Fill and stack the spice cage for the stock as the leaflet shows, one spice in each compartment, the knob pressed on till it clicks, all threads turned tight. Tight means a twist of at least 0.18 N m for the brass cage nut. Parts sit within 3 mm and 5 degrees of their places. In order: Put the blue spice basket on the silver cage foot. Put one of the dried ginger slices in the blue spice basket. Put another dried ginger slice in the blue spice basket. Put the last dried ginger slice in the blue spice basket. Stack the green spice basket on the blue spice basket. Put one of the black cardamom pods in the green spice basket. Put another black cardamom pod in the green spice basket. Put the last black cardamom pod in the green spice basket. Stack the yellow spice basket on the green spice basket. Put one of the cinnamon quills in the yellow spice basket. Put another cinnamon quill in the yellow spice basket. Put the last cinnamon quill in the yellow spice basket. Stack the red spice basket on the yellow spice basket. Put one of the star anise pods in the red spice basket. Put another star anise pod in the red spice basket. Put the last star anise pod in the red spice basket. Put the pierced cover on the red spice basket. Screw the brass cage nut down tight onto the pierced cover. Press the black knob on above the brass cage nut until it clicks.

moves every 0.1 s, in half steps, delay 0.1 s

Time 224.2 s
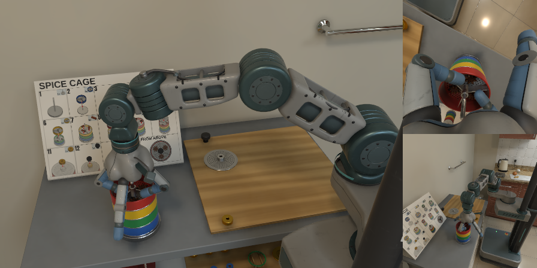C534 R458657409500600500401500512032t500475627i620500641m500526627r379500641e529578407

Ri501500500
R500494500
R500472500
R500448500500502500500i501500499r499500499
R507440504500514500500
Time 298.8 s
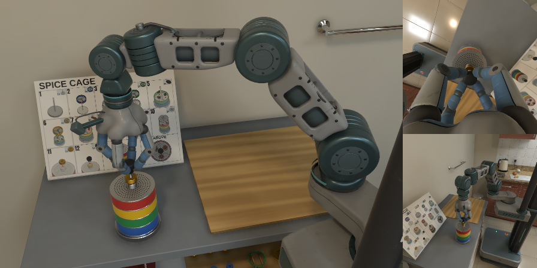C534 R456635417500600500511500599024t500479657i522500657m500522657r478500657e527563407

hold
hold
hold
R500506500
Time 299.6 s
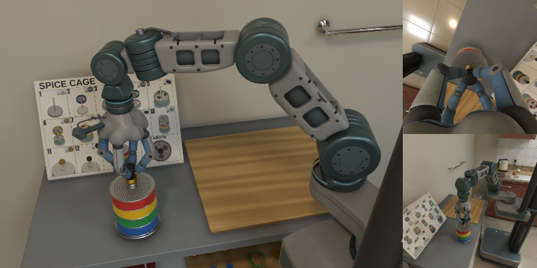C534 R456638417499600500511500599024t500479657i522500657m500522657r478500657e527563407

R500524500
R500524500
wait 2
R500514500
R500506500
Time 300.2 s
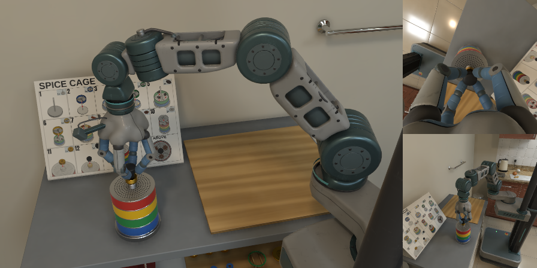C534 R456638417499600500511500599024t500479657i522500657m500522657r478500657e527563407

R500498500
R500492500
R500492500
R500492500
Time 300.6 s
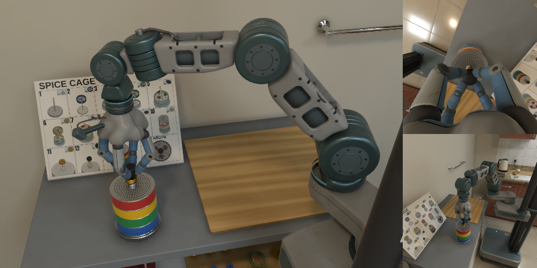C534 R456638417500600500511500599024t500479657i522500657m500522657r478500657e527563407

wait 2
R500496500
R500498500t500514493i479500489m500478488r522500488
Rt500505498i493500497m500492497r508500497
Rt500499500i501500500m500501500r499500500
Rt500497500i503500500m500503500r497500500
R500500500t500495500i505500500m500505500r495500500
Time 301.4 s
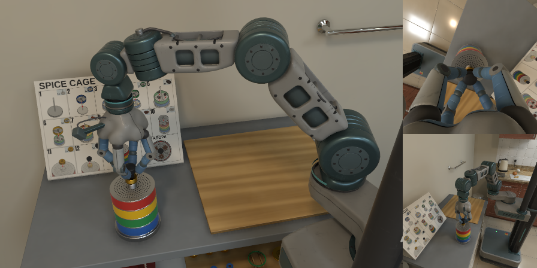C534 R456637417500600500511500599028t500477657i523500657m500524658r476500658e527563407

Rt500486500i514500500m500514500r486500500
Rt500488500i512500500m500512500
Rm500508500r492500500
Rt500498500
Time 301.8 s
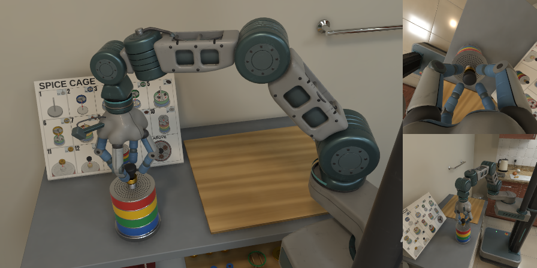C534 R456637417500600500511500599050t500465657i534500657m500534658r466500658e527563407

hold
hold
hold
R501476503
R505450504
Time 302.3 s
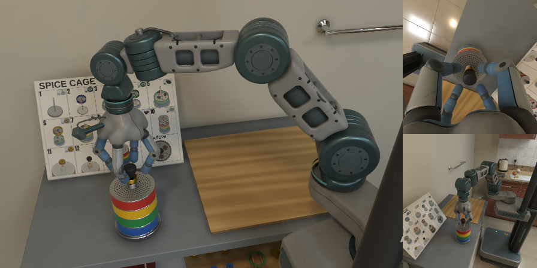C534 R456637417500600500511500599055t500463657i537500657m500537658r463500658e527563407

R515438513
R526438523
R537448535
R544458544
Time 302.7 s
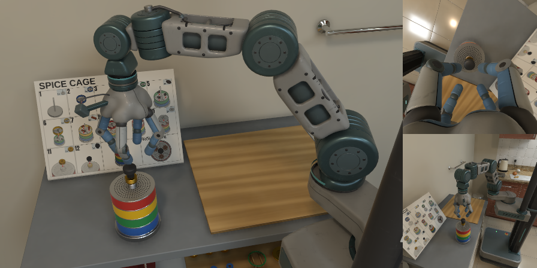C534 R461623421499600500510500599055t500463657i537500657m500537658r463500658e532559409

R551470549
R553480549
R555488550
R552492551
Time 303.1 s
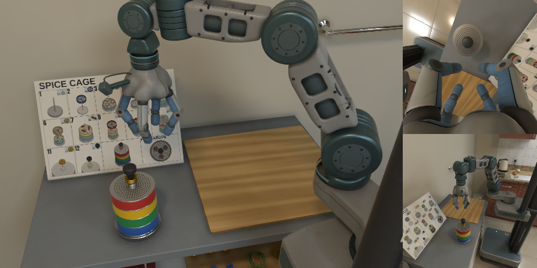C534 R471618431499600500510500599055t500463657i537500657m500537658r463500658e539556412

R545494542
R532498532
R518498516
R506500506
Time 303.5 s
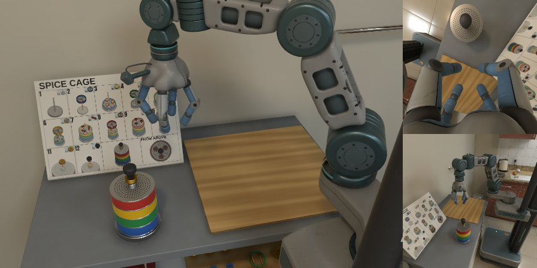C534 R479617439499600500511500599055t500463657i537500657m500537658r463500658e548554415

hold
hold
hold
hold
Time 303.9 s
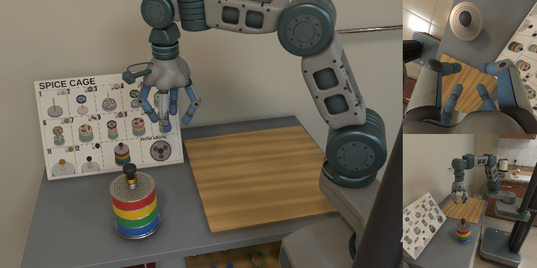C534 R479617439500600500511500599055t500463657i537500657m500537658r463500658e548554415

hold
hold
hold
hold
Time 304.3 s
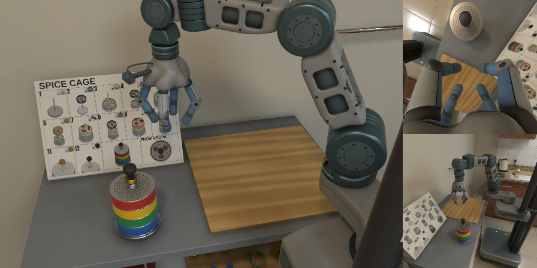C534 R479618439500600500511500599055t500463657i537500657m500537658r463500658e548554415

hold
hold
hold
hold
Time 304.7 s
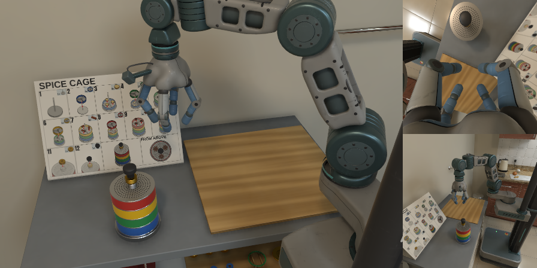C534 R479618439500600500511500599055t500463657i537500657m500537658r463500658e548554415

done
